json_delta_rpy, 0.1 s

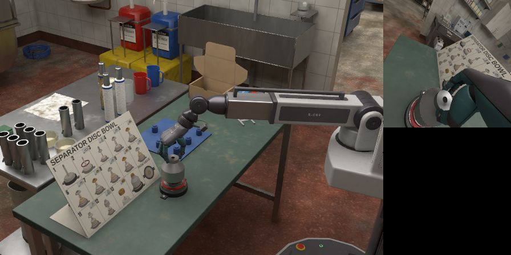R 681 352 151, 0 1 -100, 69 72 1, 37, tips 15 17 122, 24 69 123, 7 69 123, -8 29 64, -16 31 56. Base. Camera 96 1568 1077, 33 -80 -51, -92 -39 1

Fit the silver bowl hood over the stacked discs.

{"arm": {"position": {"x": 0.1, "y": 0.0, "z": -0.5}, "grip": 0.23}}
